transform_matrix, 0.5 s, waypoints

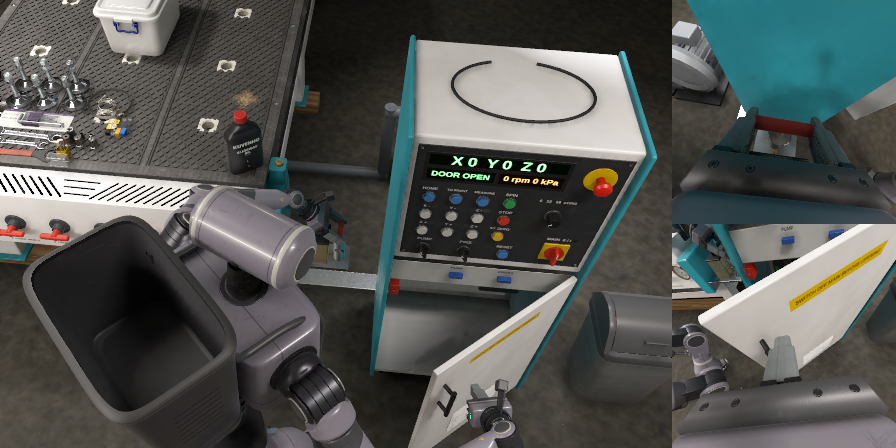R 446 -392 761, 43 68 -60, 84 -54 0, 0. L 574 275 638, 53 -52 -67, -70 -71 -1, 70. Camera -284 -657 2263, 42 46 -78, 77 -64 3
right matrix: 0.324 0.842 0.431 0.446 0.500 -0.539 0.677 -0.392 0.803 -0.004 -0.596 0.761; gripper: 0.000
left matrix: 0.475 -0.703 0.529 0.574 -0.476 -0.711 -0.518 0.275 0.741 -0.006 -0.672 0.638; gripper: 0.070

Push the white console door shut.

right matrix: 0.343 0.795 0.501 0.451 0.447 -0.607 0.658 -0.292 0.827 -0.002 -0.563 0.731
left matrix: 0.474 -0.698 0.537 0.570 -0.476 -0.716 -0.511 0.278 0.741 -0.014 -0.672 0.641; gripper: 0.094
